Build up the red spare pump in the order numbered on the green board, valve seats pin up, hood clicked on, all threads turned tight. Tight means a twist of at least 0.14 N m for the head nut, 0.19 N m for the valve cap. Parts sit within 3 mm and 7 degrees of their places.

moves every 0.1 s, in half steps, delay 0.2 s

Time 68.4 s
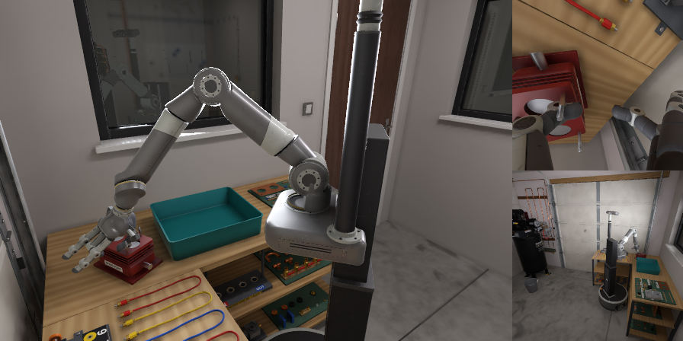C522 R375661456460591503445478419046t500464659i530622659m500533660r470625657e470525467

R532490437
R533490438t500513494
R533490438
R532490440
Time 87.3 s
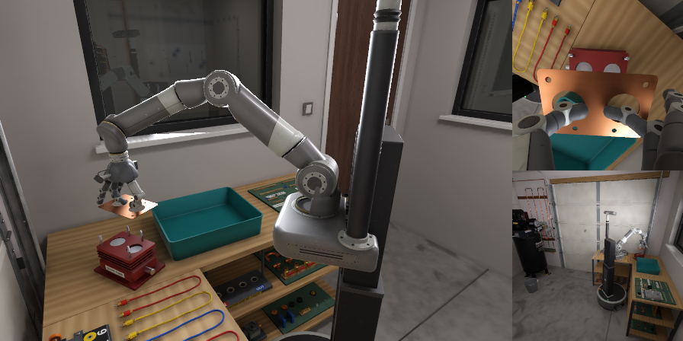C522 R384630484501600500411500546023t500473658i530613666m500519659r470612667e476527475

R486544478497500500500
R480558472
R480560472
R485558474499500499500
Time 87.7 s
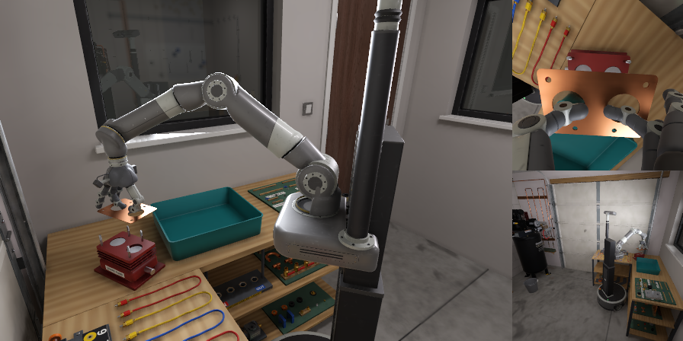C522 R382635482501600499411501546023t500473658i530613666m500519659r470612667e473530475

R489552478
R492544488
R498532494
R501516499e497508508
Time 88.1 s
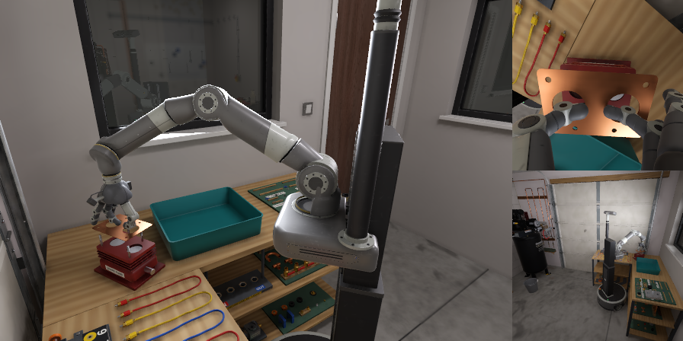C522 R378649476502600498411503546023t500473658i530613666m500519659r470612667e467538473

hold
hold
hold
R500498500
